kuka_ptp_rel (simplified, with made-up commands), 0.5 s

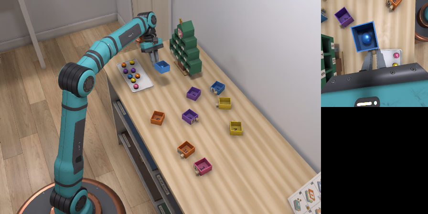R joints -20 18 80 -20 98 -64, 767 170 147, -14 -42 -90, -99 12 10, 12. Base. Camera -168 -968 1322, 45 54 -71, 75 -67 -3

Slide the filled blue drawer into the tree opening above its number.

PTP_REL {A1 -0.68, A2 -2.00, A3 1.00, A4 -4.70, A5 -9.08, A6 -22.83}
GRIP(0.0)
